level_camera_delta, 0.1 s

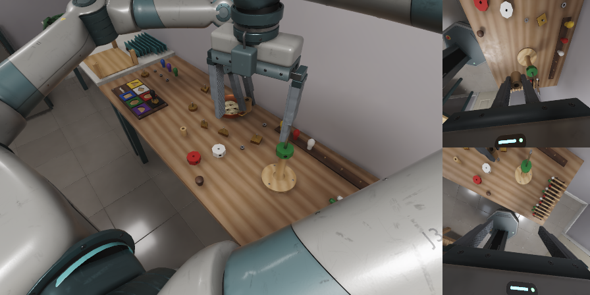R 42 304 345, 0 100 0, 85 0 -53, 128. L 58 450 593, 23 93 -29, 76 1 65, 29. Base. Camera 803, -4 74 67, 100 5 0

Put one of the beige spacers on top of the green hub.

R500500500 L576463477501499499471 B500500500
